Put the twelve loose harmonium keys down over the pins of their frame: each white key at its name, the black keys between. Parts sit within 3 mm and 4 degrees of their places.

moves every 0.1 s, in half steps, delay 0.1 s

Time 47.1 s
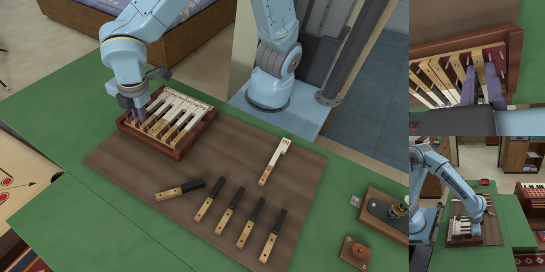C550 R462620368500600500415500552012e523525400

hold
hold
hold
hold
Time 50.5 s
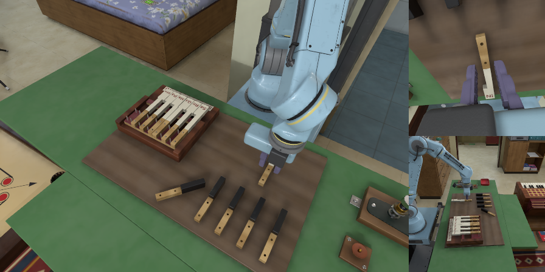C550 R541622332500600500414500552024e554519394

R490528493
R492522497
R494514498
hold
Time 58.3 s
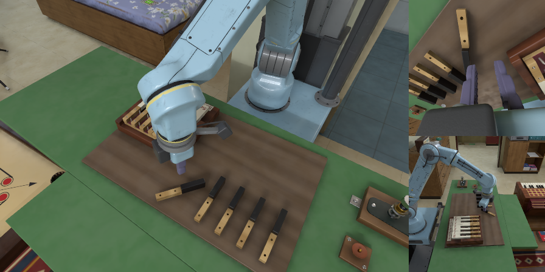C550 R490616326500600500451500587024e538528383

R521518471500520500500
R510510485498518499500
R504504493498514499500
R500502500500508500500
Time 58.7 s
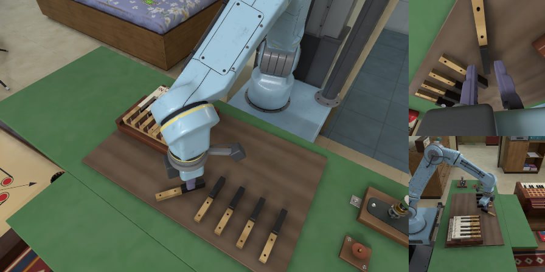C550 R494619320500600500464500593024e540531378

hold
R500500500
hold
R500502500
R496514499
R490528501499502502500
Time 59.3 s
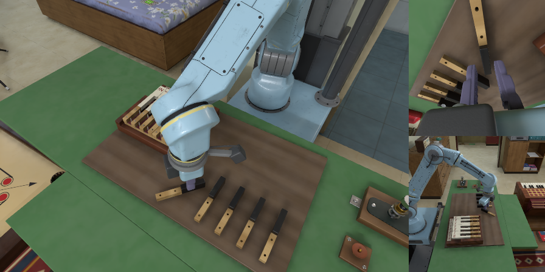C550 R494619320500600500466500594024e540531377

R489530502
R491522503500500500500
R493514503
hold
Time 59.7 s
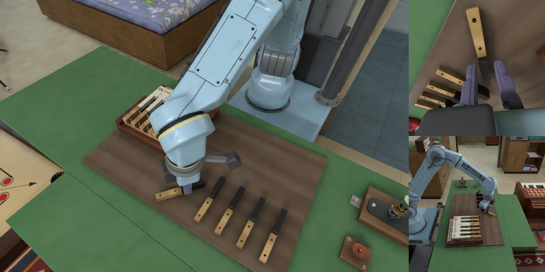C550 R492625320500600500467500594024e538533375

R500502500
R500502500500500500477
hold
hold
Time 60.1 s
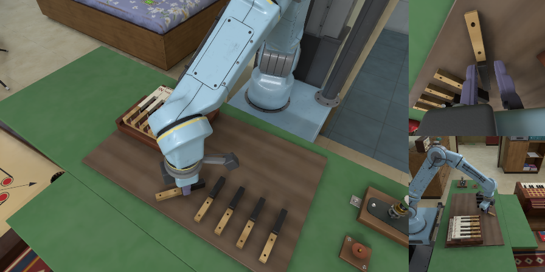C550 R492626321500600500467500594022e538533375

hold
hold
hold
R500480500
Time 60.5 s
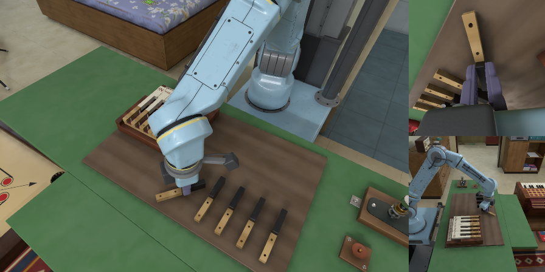C550 R492626321500600500467500594012e538533375

R501460503500498500500
R500446512500490500500
R498442521501482498500
R499448542501476498500
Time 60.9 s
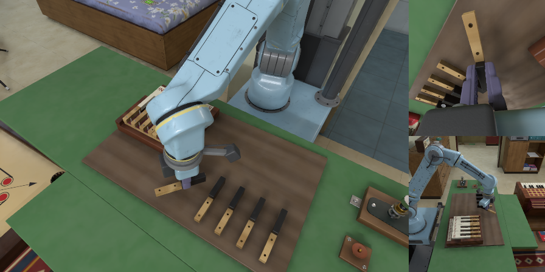C550 R492619322500600500464500593012e539531378

R497458563501474498500
R496468579501474498500
R495478588503474499500
R495488590503474499500
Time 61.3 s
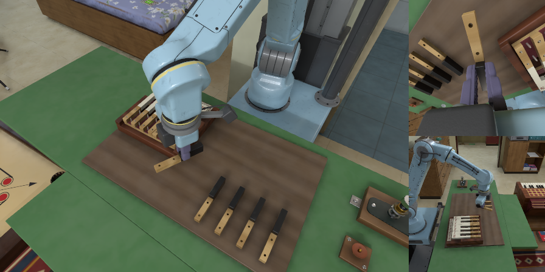C550 R491609334501600500447500585012e540524390

R494498585501474498500
R495506576502472497500
R496510564503472499500
R497512548503474499500
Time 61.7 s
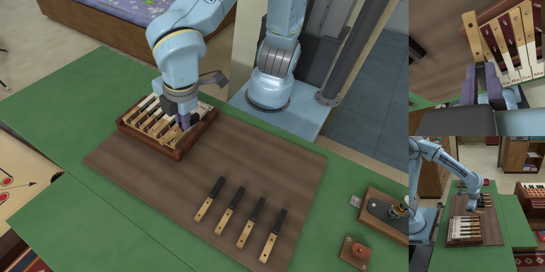C550 R490608353502600502430500572012e541518402

R499510535501474498500
R500506519501476498500
R501502510503482499500
R501500503502490501500
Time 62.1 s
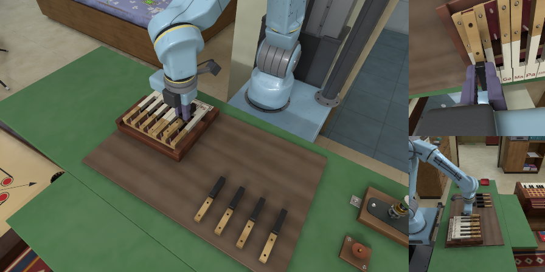C550 R490610361503600503418500557012e541517406

R500500500500496500500
hold
hold
hold
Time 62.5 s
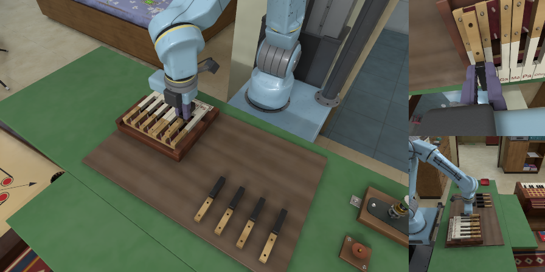C550 R490610361502600504415500553012e541517407

R498506499
R499510497
R499512497
R500512500
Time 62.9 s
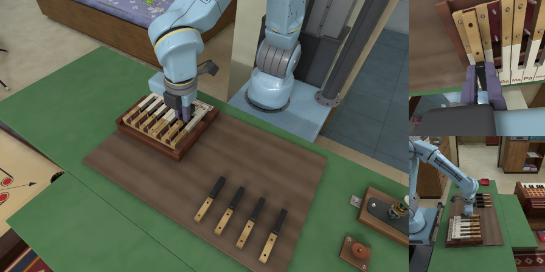C550 R490612361503600504415500553012e541517406

R500512500
R500512500
R500514500499498502500
R500514500496498502500
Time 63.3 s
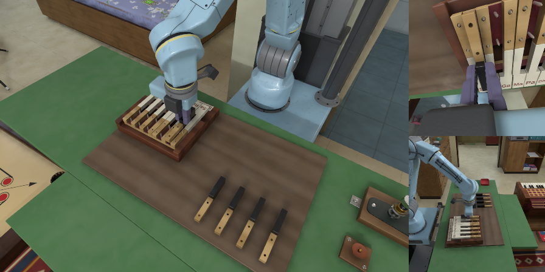C550 R490614361502600504415500553012e540518405

R500514500496500502500
R499514502495500504500
R500508500496500502500
hold
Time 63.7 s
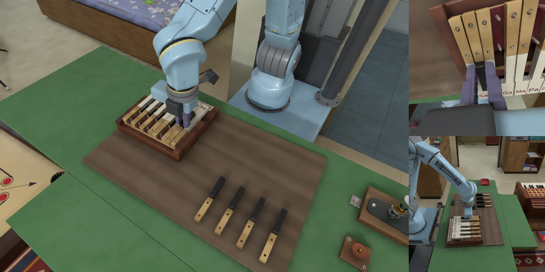C550 R490618361500600501415500552012e540518405

R500500500
hold
R500500500500500500510
hold
R503500499500500500504
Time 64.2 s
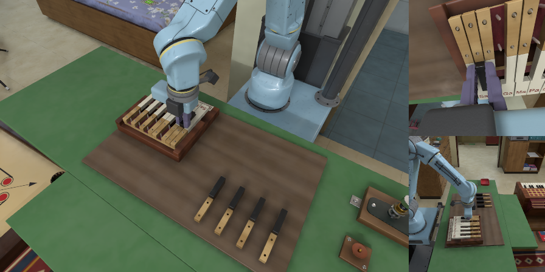C550 R490618361500600500415500552013e540518405

hold
hold
hold
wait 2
R500478500
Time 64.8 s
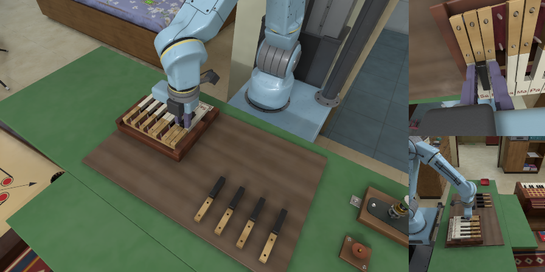C550 R490618361500600500415500552017e540518405

R501460498500500500507
R504470491
R510492478
R523502455
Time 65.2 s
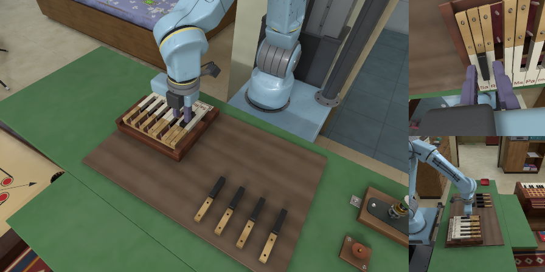C550 R491612360500600500415500552024e542517407

R533500435
R540500418e510512456
R543502409
R546508405
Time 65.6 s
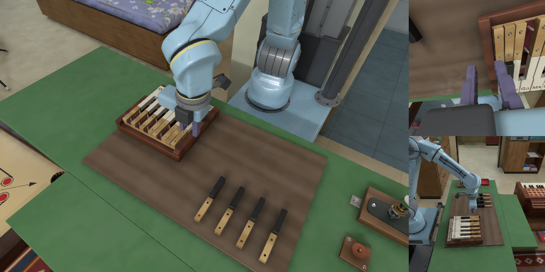C550 R497612347500600500415500552024e543519400

R542516410
R538522420
R532526433
R526522450497500501500
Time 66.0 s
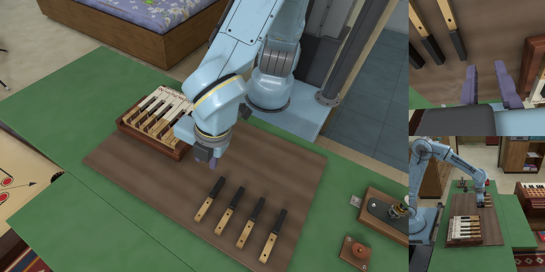C550 R506615328500600501415500552024e544524388

R516516465
R509510482
R503506492
R501502498
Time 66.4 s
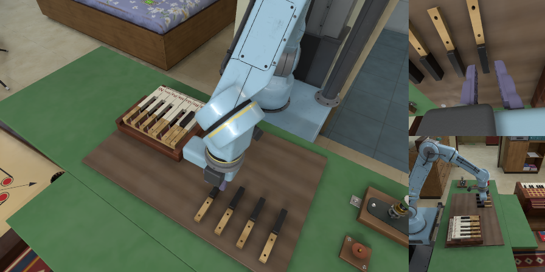C550 R510619319500600500415500552024e544527382

R500500500500498500500
R500500500
hold
R498502499
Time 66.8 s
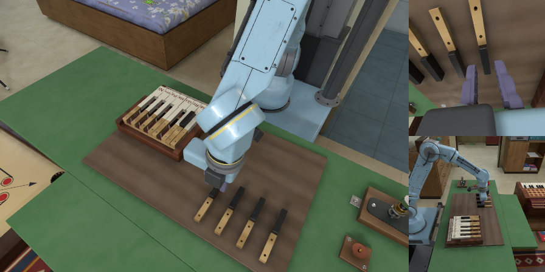C550 R510619319500600500414500551024e544527382

R496514495
R494528491
R491530492
R492522497
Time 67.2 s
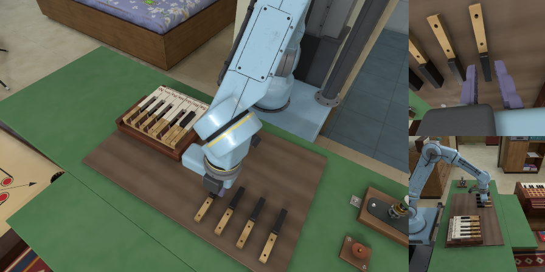C550 R509623318500600500414500551024e543529380

R496514499
R497508501
hold
hold
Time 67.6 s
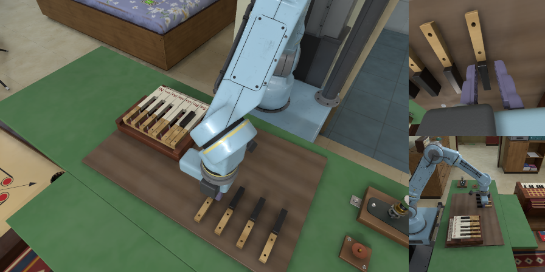C550 R508626318500600500414500551024e542530378

R500500500500500500476
hold
hold
hold
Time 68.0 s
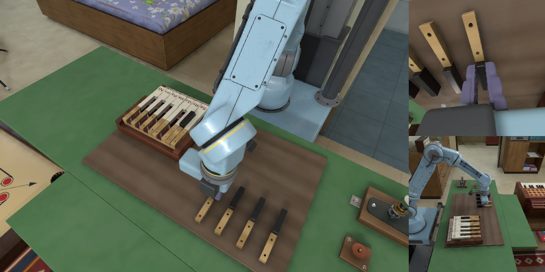C550 R508626318500600500414500551012e542530378

hold
hold
R500482500
R499460502
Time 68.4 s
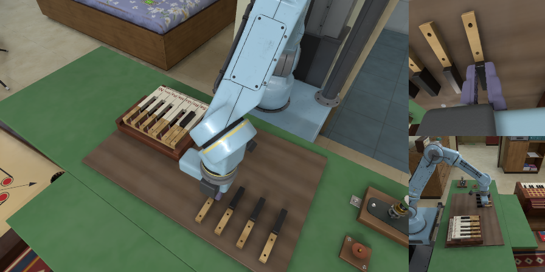C550 R508626318500600500414500551012e542530378

R496446509
R490444519501500498500
R479448539
R469458558503500499500
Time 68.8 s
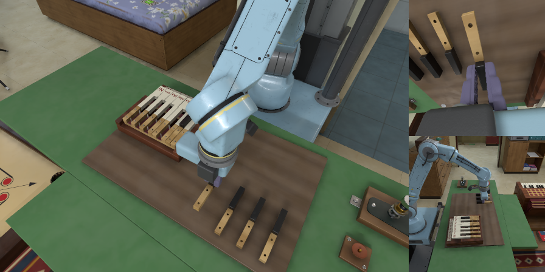C550 R507614321500600500414500551012e543527383

R460468575
R458478582
R457488584501502498500
R457496584
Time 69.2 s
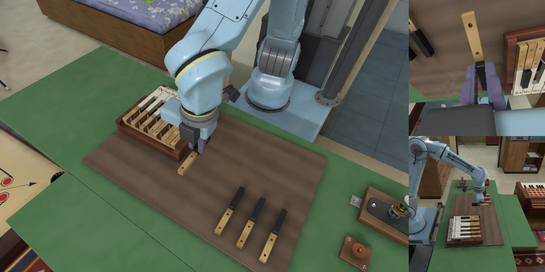C550 R498608337501600501414500552012e542521395

R457502584503500499500
R458504582503500499500
R461510570503500499500
R468510560
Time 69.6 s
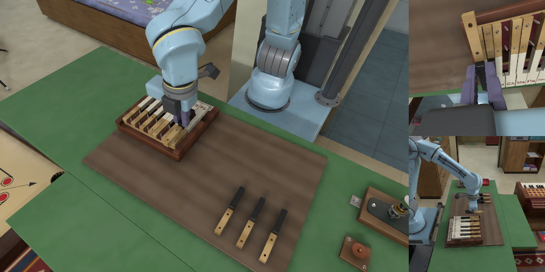C550 R489608355502600502415500552012e541518403

R477510545503500499500
R485508531
R492504516
R496502507
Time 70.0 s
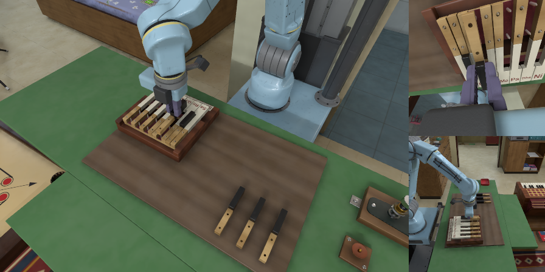C550 R484610364502600504415500552012e539518406

R499500502
R500500500501502498500
hold
hold
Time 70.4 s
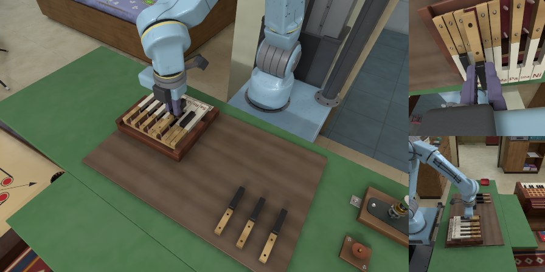C550 R484610365503600504415500553012e539518406

hold
R497506501501498503500
R497510501502498504500
R500512500
R500512500
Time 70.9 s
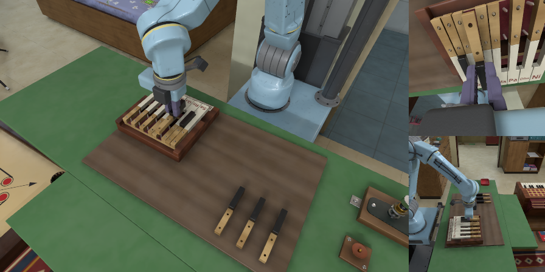C550 R484611365501600505415499552012e539518406

R500512500
R500512500
R500512500499500502500
R500514500496500502500
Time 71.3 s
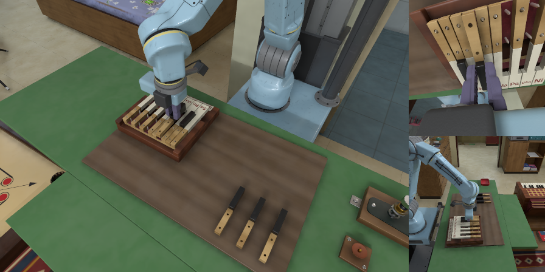C550 R484614365501600505415498552012e538518404

R502514501495500504500
R502514501495500504500
R500508500496500502500
hold
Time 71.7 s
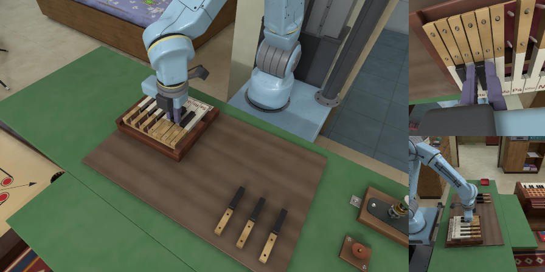C550 R484617365499600502415498552012e538518405

hold
hold
R501502498499500502510
R503502499499500502506
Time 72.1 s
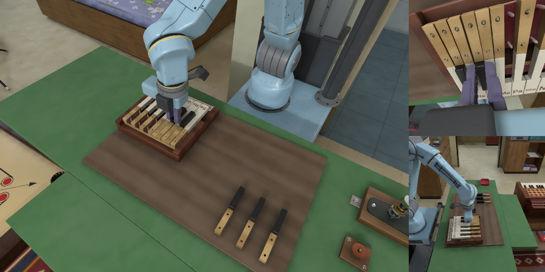C550 R484617365499600501415498552012e538518405

hold
hold
hold
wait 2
R500478500
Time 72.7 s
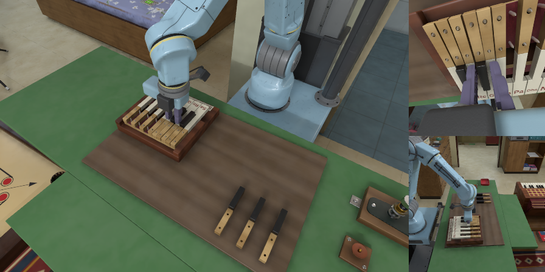C550 R484618365498600501415498552018e538518405

R501460498500500500507
R506470492
R513492480
R527500463499500497500
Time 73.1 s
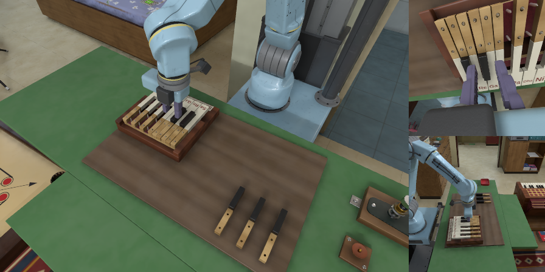C550 R485612363498600501415498552025e540517407

R538500446
R546500434
R552500424
R556500422
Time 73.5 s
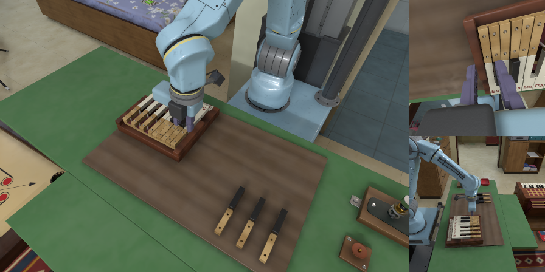C550 R494612351499600501415499552025e541518403

R556500422
R553500423e519514457
R555502421
R556510422
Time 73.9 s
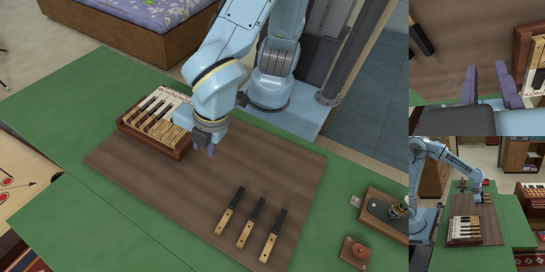C550 R506612333499600501415499552025e545520395

R550516428498500499500
R546522434
R539524444
R529522459
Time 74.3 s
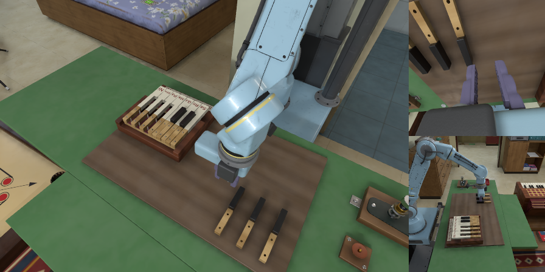C550 R517616318499600500415499552025e547525385

R519518474
R512510486
R504504493
R499502497
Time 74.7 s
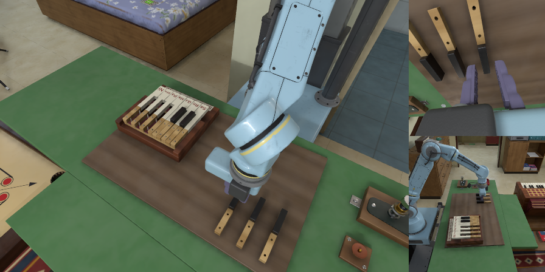C550 R521619313499600500415499552025e549528379

hold
R500500500
hold
R500502500
R498516496499498497500
R493528493
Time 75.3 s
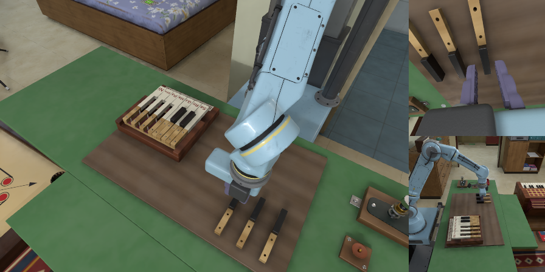C550 R520619312499600500415499552025e549528379

R492530494
R493522496
R494514498
R496506499
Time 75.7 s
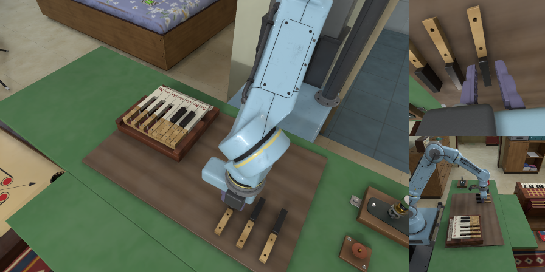C550 R519625311500600500414500551025e547531376

R499502502
hold
R500500500500500500476
hold
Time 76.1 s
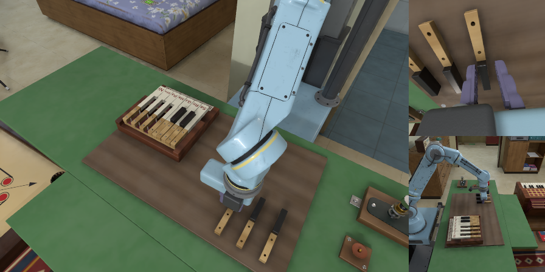C550 R519626311500600500414500551025e546531375

hold
hold
hold
hold
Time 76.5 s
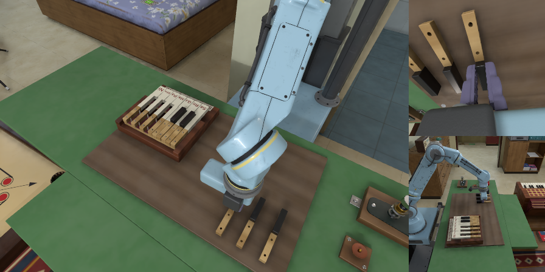C550 R519626311500600500414501551012e546531375

hold
hold
R500480500
R499460502
R493446510
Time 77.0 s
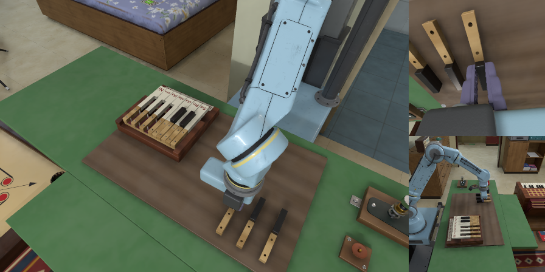C550 R519623311500600500414501552012e546531376

R485446519
R474450536503500499500
R464458551
R454468563
